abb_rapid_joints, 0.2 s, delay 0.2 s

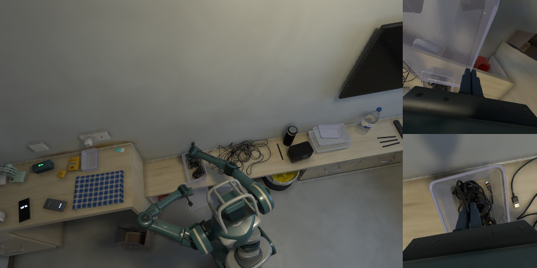R joints 67 -3 -57 36 45 -80 49, 638 -51 76, 18 2 -98, -29 -95 -7, 5. L joints 114 43 -120 128 -92 66 68, 375 146 192, 14 -4 -99, 24 97 0, 1. Torso joints 117. Base. Camera -224 236 1998, 46 -21 -86, -51 -86 -7
T_ROB_R: MoveAbsJ [66.7,-2.5,-56.8,35.8,44.7,-79.7,49.3], vmax, fine, tool0;
T_ROB_R: g_MoveTo 4.8;
T_ROB_L: MoveAbsJ [114.1,42.9,-119.6,127.7,-91.8,66.1,68.1], vmax, fine, tool0;
T_ROB_L: g_MoveTo 1.3;
Set_torso [116.6];
Set_base [0.0,0.0,0.0];

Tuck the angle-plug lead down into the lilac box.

T_ROB_R: MoveAbsJ [64.7,-0.6,-57.0,40.1,44.2,-80.4,50.8], vmax, fine, tool0;
T_ROB_R: g_MoveTo 0.0;
T_ROB_L: MoveAbsJ [114.1,42.9,-119.6,127.7,-91.7,66.1,68.1], vmax, fine, tool0;
T_ROB_L: g_MoveTo 0.3;
Set_base [0.1,0.0,0.0];
